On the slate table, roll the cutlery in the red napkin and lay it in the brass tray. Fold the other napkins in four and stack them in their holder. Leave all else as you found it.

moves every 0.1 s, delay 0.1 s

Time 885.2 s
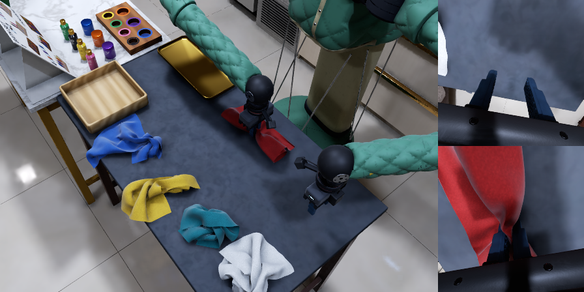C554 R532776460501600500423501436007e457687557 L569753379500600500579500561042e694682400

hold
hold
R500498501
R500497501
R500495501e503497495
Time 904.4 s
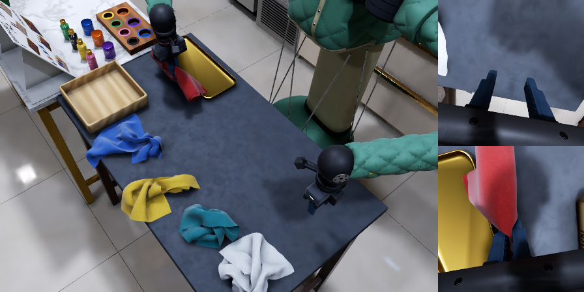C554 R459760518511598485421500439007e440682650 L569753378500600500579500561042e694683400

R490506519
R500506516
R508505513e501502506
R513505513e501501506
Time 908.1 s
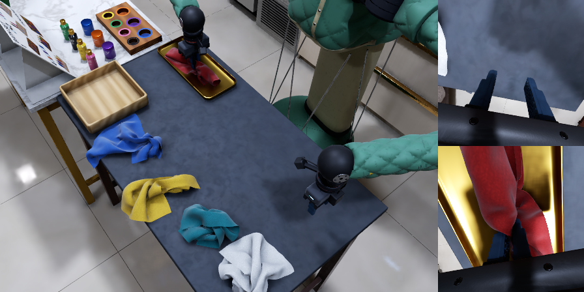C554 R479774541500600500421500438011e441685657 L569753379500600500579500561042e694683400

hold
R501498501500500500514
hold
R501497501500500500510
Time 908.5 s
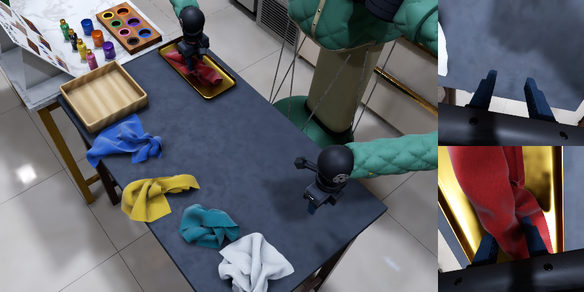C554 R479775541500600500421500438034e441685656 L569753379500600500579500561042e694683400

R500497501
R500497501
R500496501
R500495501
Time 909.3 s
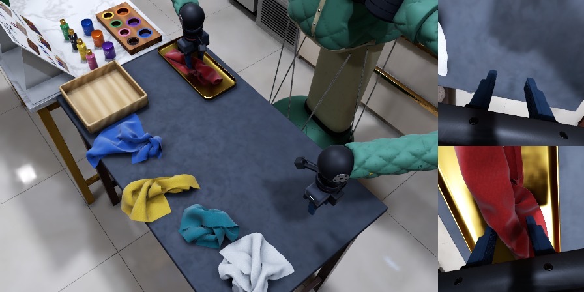C554 R479770541500600500421500438044e441683657 L569753379500600500579500561042e694683400

R500483501
R500483501
R500480499
R500478495
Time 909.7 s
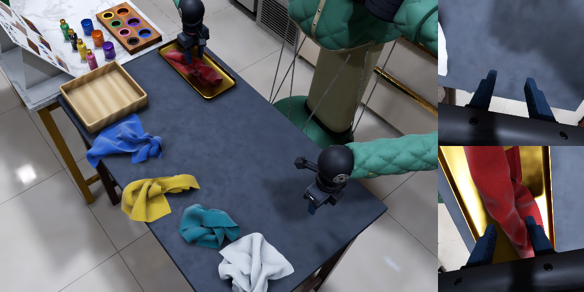C554 R479763541500600500421500439044e442679658 L570753379500600500579500561042e694683400

R500477486
R499478476
R499479469e494488465
R500483467
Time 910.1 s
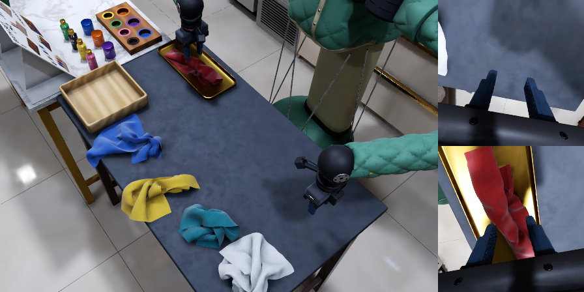C554 R478754531500600500421501438044e440674649 L570753379500600500579500561042e694683400

R501486465
R502488464
R504490461
R506493457e499496449
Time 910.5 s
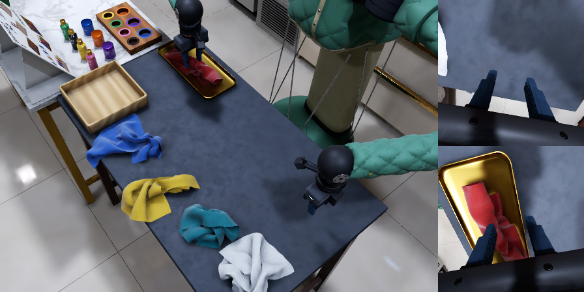C554 R479749516500600501421501439044e438672633 L569753379500600500579500561042e694683400

R508494453
R509494452499500501497
R511495453
R512496453
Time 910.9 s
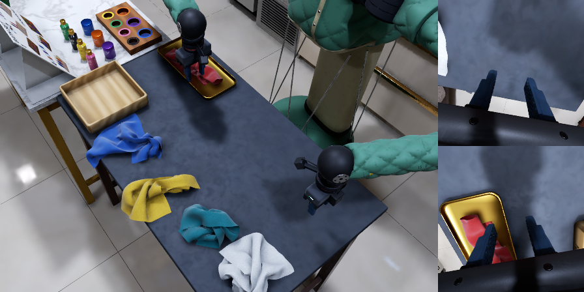C554 R483747495500600500421500438044e439671612 L569753378500600500579500561042e694683400

R512497455
R513497456e510502449
R513498459
R511498466
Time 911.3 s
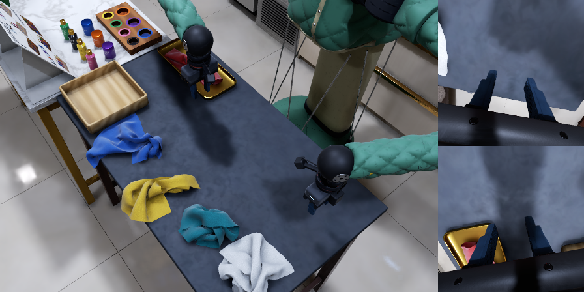C554 R488747476500600501421500438041e443671592 L569753379500600500579500561042e694683400

R509498476
R506498485
hold
R500499500
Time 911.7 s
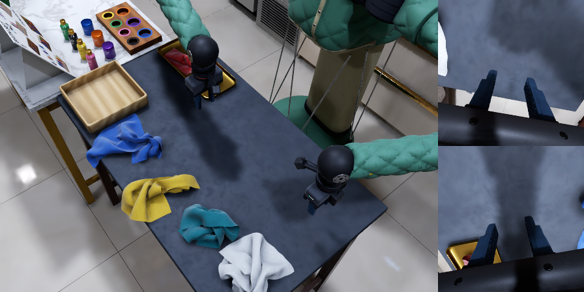C554 R490747468500600500421500438041e445671585 L569753379500600500579500561042e694683400

hold
hold
hold
B502504500
B506512500
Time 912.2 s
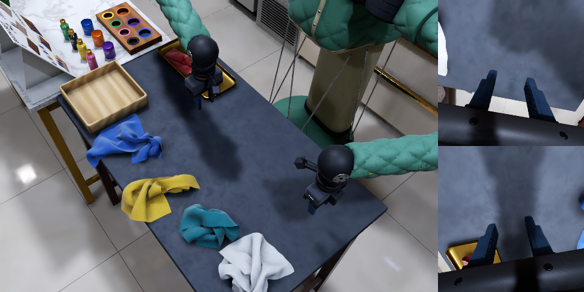C554 R490747468500600500421500438041e445671584 L570753379500600500579500561042e694683399

B511521499
R501500498 B515529499
B518535500
B521541500
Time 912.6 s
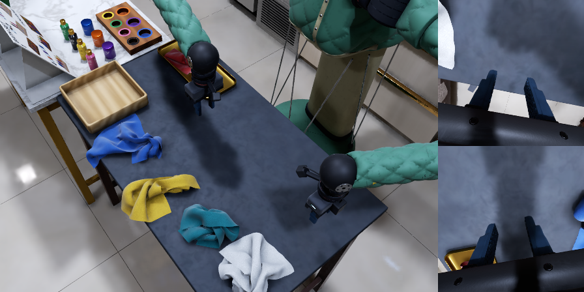C554 R491747457500600500421500439041e446672571 L570753368500600500579500561042e694683386

B523544500
B524545500
B524546500
B523545499
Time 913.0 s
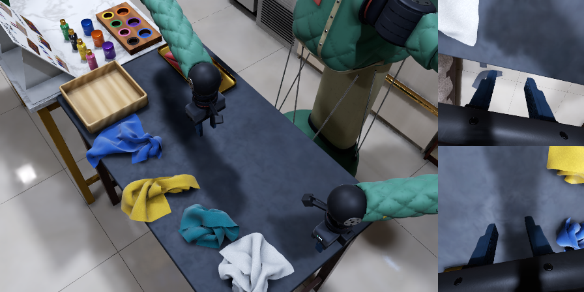C554 R492747436500600500421500439041e447671550 L571753347500600500579500561042e696683365

B520540500
B518535500
B514528500
B510520500
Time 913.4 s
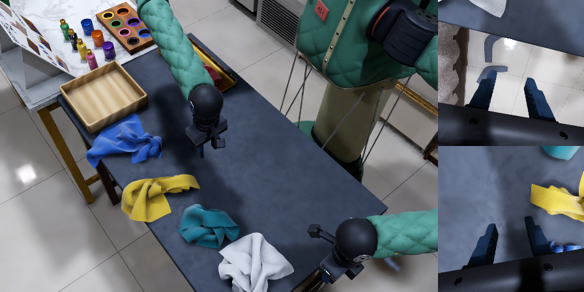C554 R493747418500600500421500439041e448671535 L572754329500600500579500561042e697683348

B506511500
hold
hold
hold
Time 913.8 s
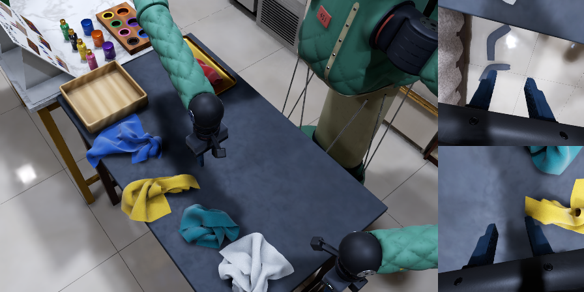C554 R493747414500600500421500439041e448671532 L572753325500600500579500561042e697683345

hold
hold
R500500500500498500500
R499501501500496500500
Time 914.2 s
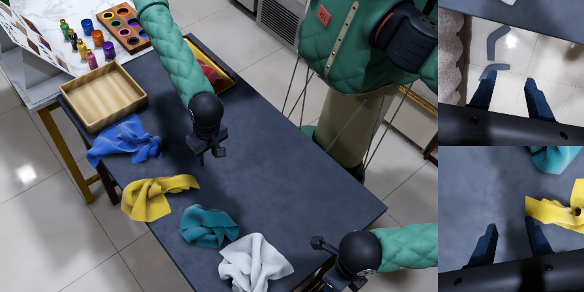C554 R493747414500600500422500438041e448671531 L572753324500600500579500561042e697683345

R497503501500492500500
R496506500500488500500
R496509498500485500500
R495510497500483500497
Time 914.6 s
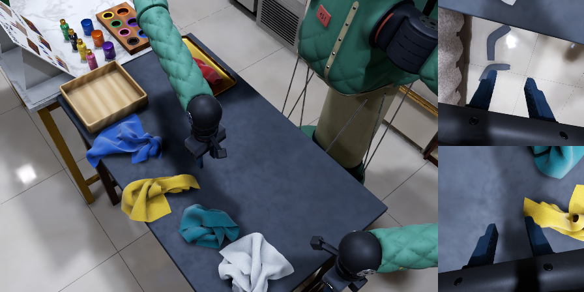C554 R492749414500600500430500428041e448674531 L572753325500600500579500561042e697683345

R494510497501482500500
R494510498501482500500
R495510498500482500500
R495510498500482500500
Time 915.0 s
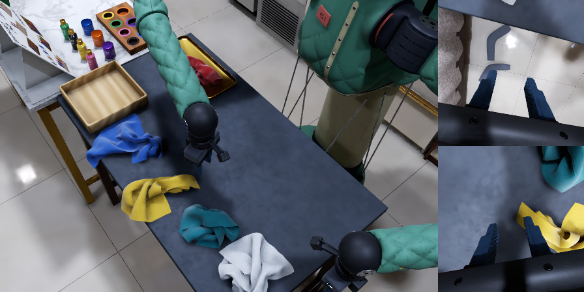C554 R489755412500600502452501412038e448677529 L572753324500600500579500561042e697683345

R495510498500482500500 L500497502
R494510497500482500500
R494510497500482500500
R494510497501483500500
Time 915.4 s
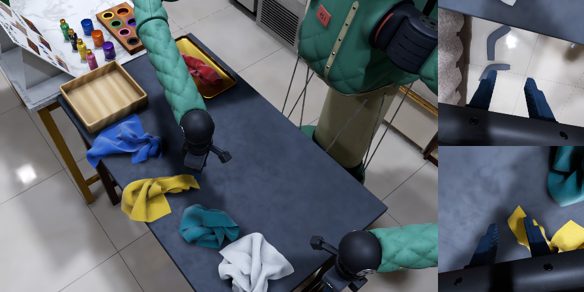C554 R486759410500600502476502403038e449680528 L572753325500600500579500561042e697683345

R494511498501482500500
R495510498500482500497
R495509498500484500500e503506491
R496507498500486500497
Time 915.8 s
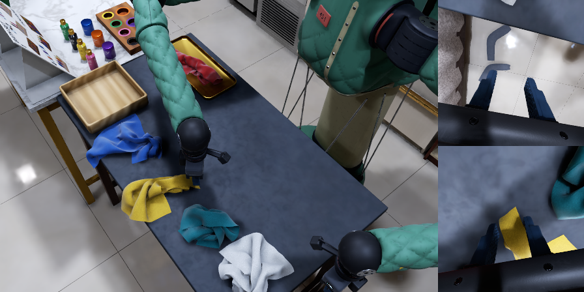C554 R484765409499600503504503400035e449682526 L572753325500600500579500561042e697683345

R497504499500490500500
R498502500500494500500
R499500501500497500500
hold
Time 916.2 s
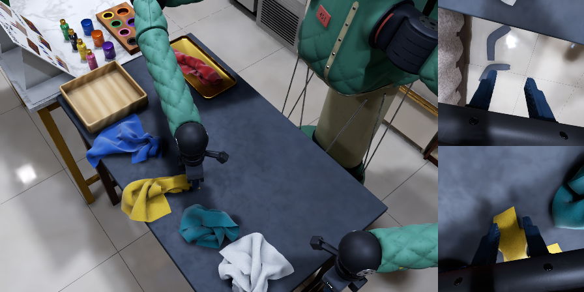C554 R483767408499600503515503401035e449683526 L572753325500600500579500561042e697683345

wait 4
R501498500
hold
hold
hold
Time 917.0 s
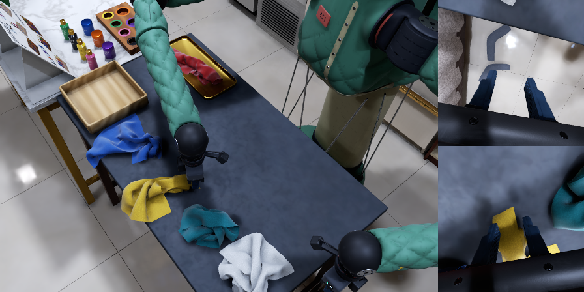C554 R483767408499600503515503401035e449683525 L572753325500600500579500561042e697683345

R500500502
R500502502
R500505502
R500508502
R500510502
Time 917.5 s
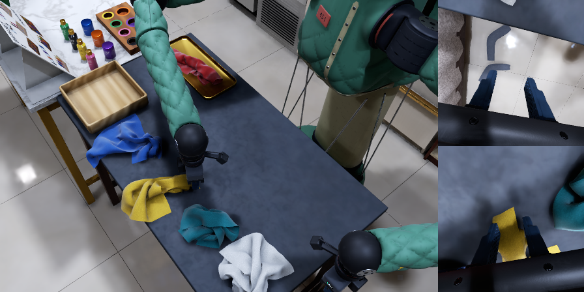C554 R483769408499600503515503401035e449684525 L572753325500600500579500561042e697683345

R500512501
R501512501
R501511502
R501508502
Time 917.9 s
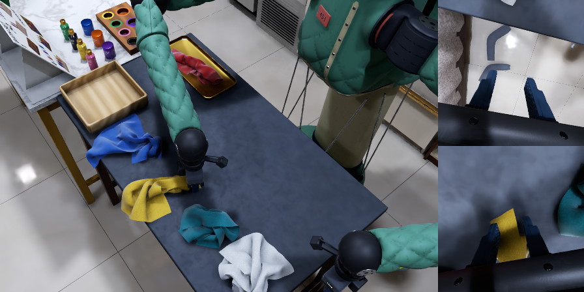C554 R483774408499600503515503401035e450688525 L572753325500600500579500561042e697683345

R500505501
R500503501
R500501501
R501501501
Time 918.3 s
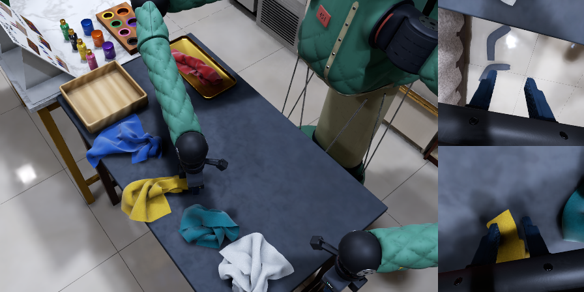C554 R483776408499600503515503401035e450689525 L572753325500600500579500561042e697683345

hold
R500501502
hold
hold
hold
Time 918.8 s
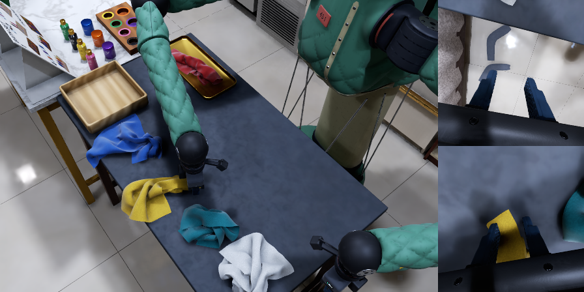C554 R483776408499600503515503401035e450689525 L572753325500600500579500561042e697683345

R500501502500500499495
R500501503500500499489
R500501504
R500501504499500500491
R500501504
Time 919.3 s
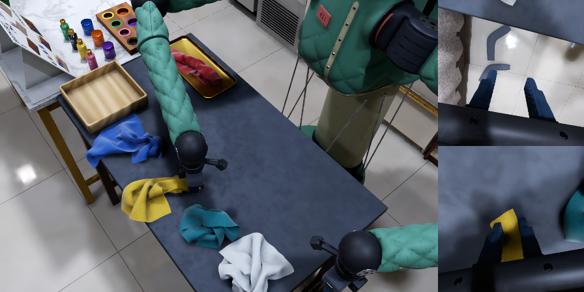C554 R482776409500600503515503401018e449689526 L572753325500600500579500561042e696683345

R500501504500500500491
R500501505500500500491
hold
R500501505
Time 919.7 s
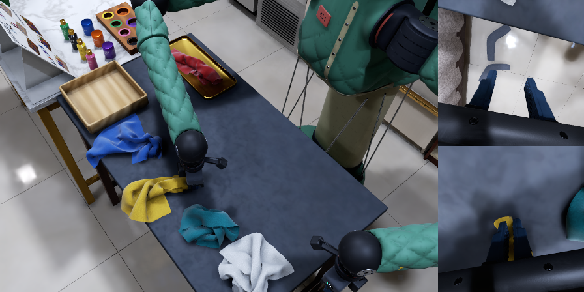C554 R482776410499600503515503401008e449689526 L572753325500600500579500561042e697683345

R500501505
R500501505
R500501505
hold
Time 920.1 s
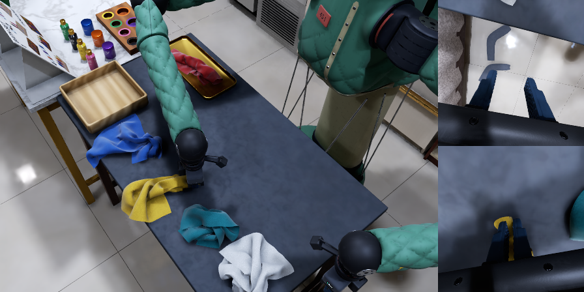C554 R482776411499600503515503401008e449689528 L572753325500600500579500561042e697683345

R499501504
hold
hold
hold
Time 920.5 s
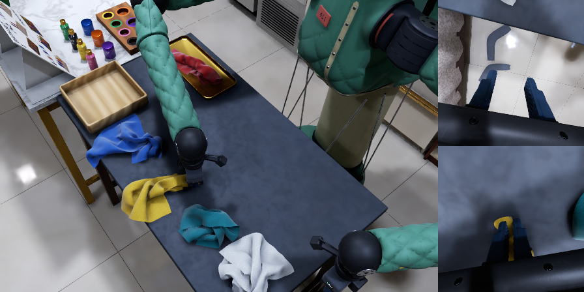C554 R482776411499600503515503401008e449689528 L572753325500600500579500561042e697683345

R501500502 L497497504500500500497
R501498502 L492495507500501500500
R501495503500500500495 L483493512
R501491503 L475491517500502500500
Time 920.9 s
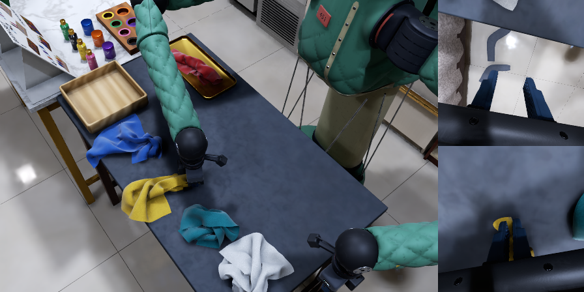C554 R482775412499600503515503401002e448688528 L567752328500600500580500560039e693682344

R502488503 L468489521500502500500
R504487503 L463489524500502500497
R505488503 L460491526500503500500e456486485
R504490503 L460495526500503500500
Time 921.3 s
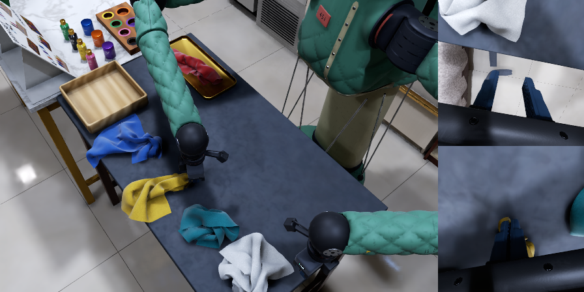C554 R483772413499600503515503401002e448686529 L554749336500600500582500558036e679678339

R505490504 L458496527500503500500
R506491505500499500500 L457498529500503500497
R508492506499498500500 L456498530500503501500e448491490
R508492506499497499500 L457499530500503501500e445489493
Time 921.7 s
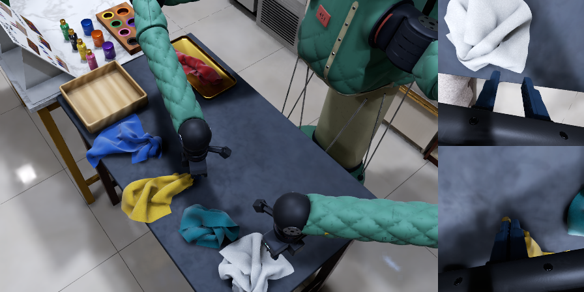C554 R486768414499600503517503401002e448684530 L535748347500600500584500554033e660674334

R508492506499497499500 L457498529500503501500
R508494507499497500500 L457498528500503500500
R508491506499497500500 L457497529500503500500
R509493507499497500500e499498500 L456499530500503500497e443495500
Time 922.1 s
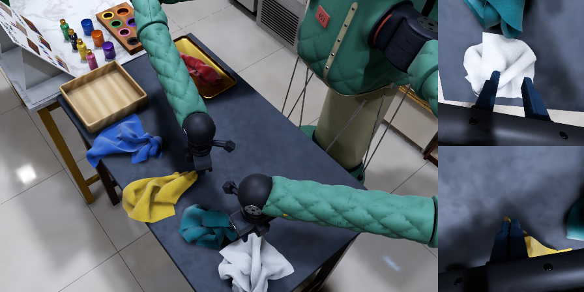C554 R489766416500600501521501402002e447683532 L517748359501600500586499550033e638670333

R508495507499497500500e500499500 L456498528500502501500e444495503
R509495507499496500500 L455498528500502501500e444496505
R509498508499496499500 L456499527500503501500e443499508
R508497507499496500500 L457499524499503500500
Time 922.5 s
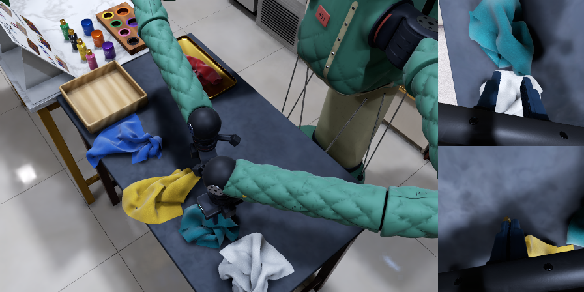C554 R492764419500600500526500403002e447681534 L498748370500600500588500547030e617667335

R509499507500496500500 L457502523499502501500
R508499507500496500500 L459505520500502501500
R507500507500497500500 L459509518500502502500e451507513
R507499507500497500500 L460512517499502502500
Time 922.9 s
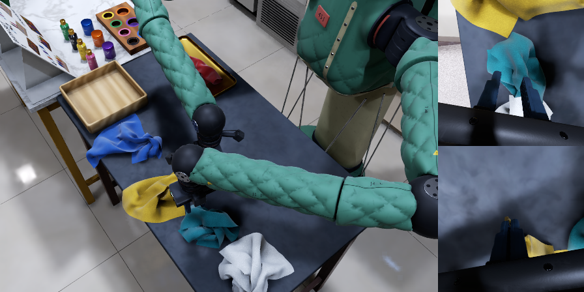C554 R495765421500600500531500405002e446681535 L480751378499600500590500544030e598668339

R508500507500496500500 L461515518499502502500
R507501508500495500500 L465519517499502502500
R508501507500495500500 L471523517
R508501507500495500500 L478524516e469516513
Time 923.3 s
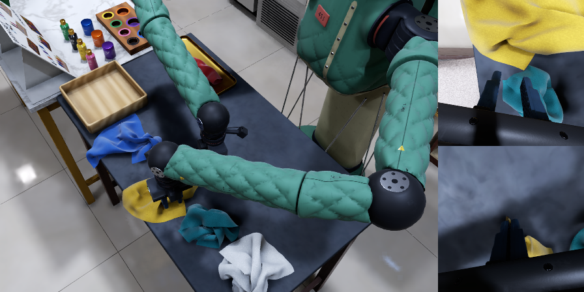C554 R498765424500600500537500407002e446682535 L465759386497600499591503542030e582672345

R507501505500496500500 L488521512e477514510
R505500504500497500500 L495516507e484512507
L500510504
R502500502500499500500 L500506503
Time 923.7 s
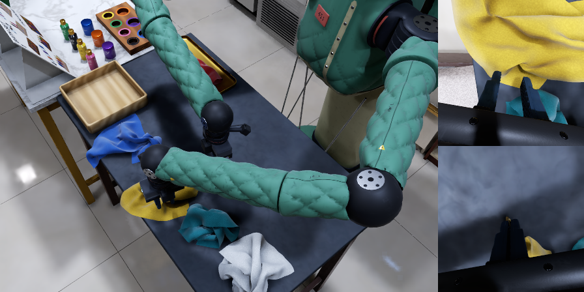C554 R500766425500600500541500409002e446682535 L462767389497600499591503542030e578675347

hold
hold
hold
hold
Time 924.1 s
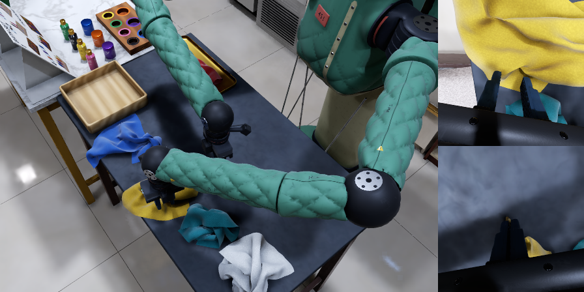C554 R500767425500600500542500409002e446682535 L461768389497600499591503542030e577676347

hold
L501499501
hold
L501497501
R501498502 L500494501
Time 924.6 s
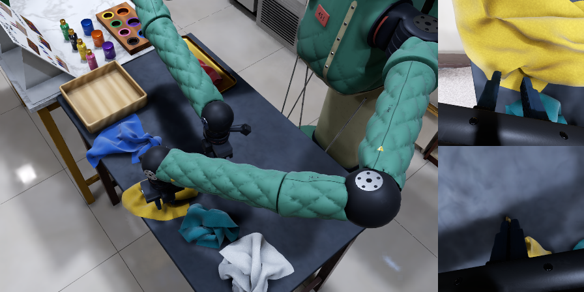C554 R500767425500600500542500409002e446682535 L462768389497600499591503542030e577676347

R501498503500499500500 L501490501500501500500
R501498504 L502486501500501499500
R502498505500499500500 L503482501500501498500
R502498508500498500500 L503479502501502498500
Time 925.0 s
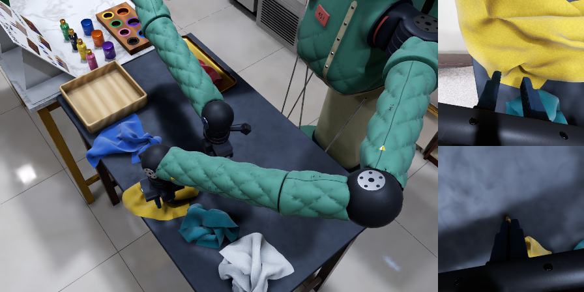C554 R501766426500600500543500410002e446682536 L462764389498600499591502541030e578674347

R504498513500497500500 L505483503501503498500
R506498520500496500500 L507489504500504499500
R508497524500495500500 L509493506500504500500e498499501
R509497525500495500500 L509496506500504500500
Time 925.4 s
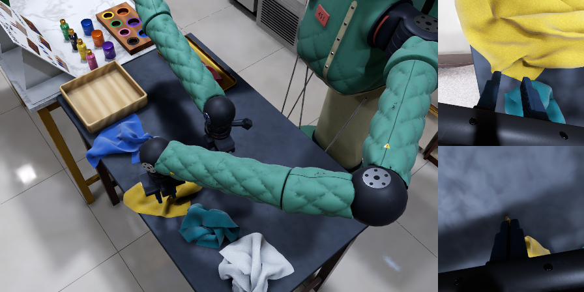C554 R502766432500600500547500412002e445681541 L464759390500600500593500537030e580672346

R510497525500495500500 L509497507500504500500
R510498525500495500500 L509499507500503499500
R510498525500496500500 L508498507500503500500
R510498525500496500500e497500515 L508498507500503500500
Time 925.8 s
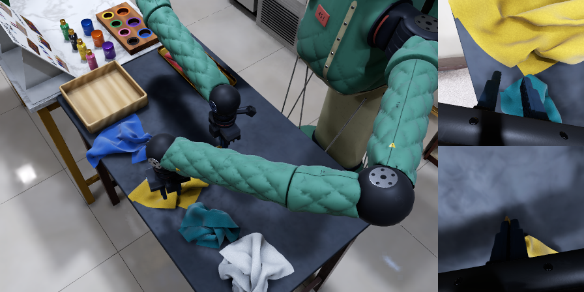C554 R506765442500600500553500415002e443681548 L468758392500600500595500532030e582671345

R509497524500496500500e498498513 L508498506500503500500
R508497522500496500500 L508499506500503500500
R507498517 L506499505
R504499511501498499500 L504499503
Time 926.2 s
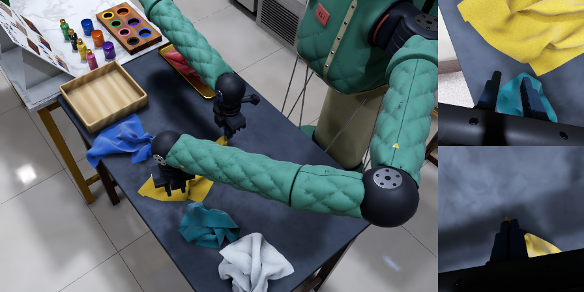C554 R510765451500600499558500418002e442679553 L471758394500600500596500528030e584671344

R503499506
R501499503
hold
hold
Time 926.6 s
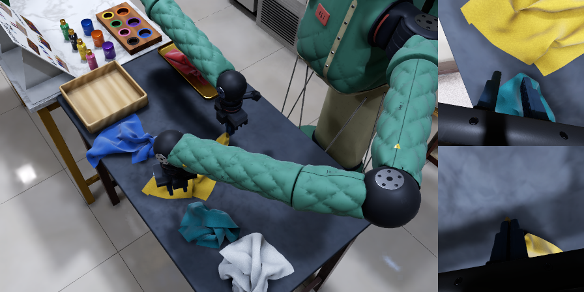C554 R511765453501600500559500419002e442679554 L471758394500600500596500528030e584671344

L501498502500501500500
L502498503500503500500
L505499503500505500500
L509499504500508500500
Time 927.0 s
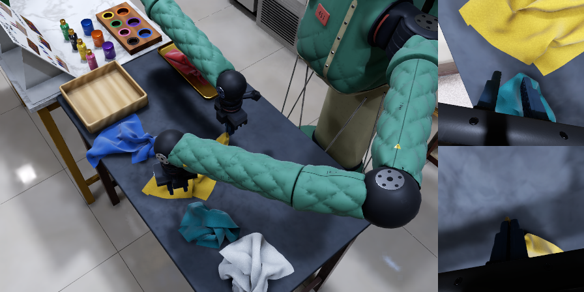C554 R511765453501600500559500419002e442679554 L473758395500600501597500523030e584671344

L512500505500512501500
L515501506500516501500
L517502506500518501500
L518503506500518501500e507506497
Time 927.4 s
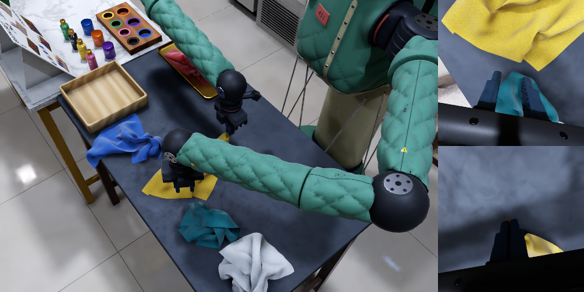C554 R511765453501600500559500419002e442679554 L478759396499600501600501503030e589672342

L518505507500519502500e508505497
L516507507500519501500e507505497
L517510507500519501500e506509497
L515512507500518500500e503510498
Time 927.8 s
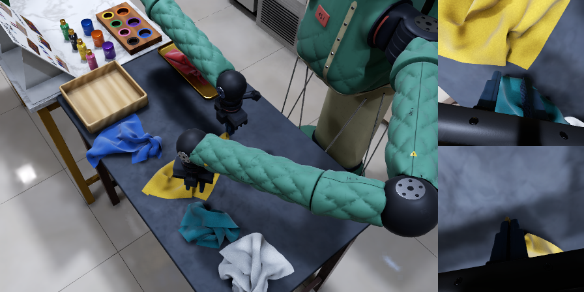C554 R511765453501600500559500419002e442680554 L485763399497600502597503475030e594673340

L513515506500516500500e501510499
L510516505500514500500
L508516504500511500500
L507518503499508500500
